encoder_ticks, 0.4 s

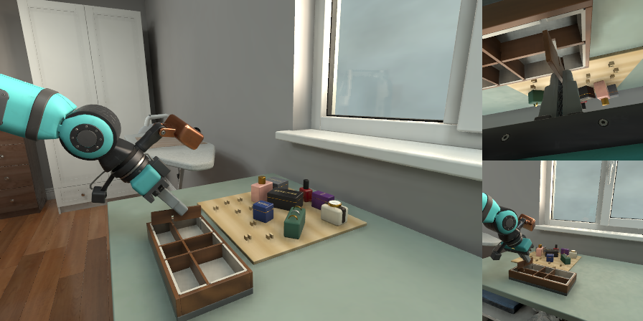R joints -7 -7 121 9 27 -13, 688 88 76, 61 14 -78, -22 97 0, 3. Camera 685 -452 297, 24 94 -23, 97 -26 -3
1974,1969,3427,2153,2357,1899,3

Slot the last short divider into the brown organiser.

1975,1972,3436,2160,2341,1891,0
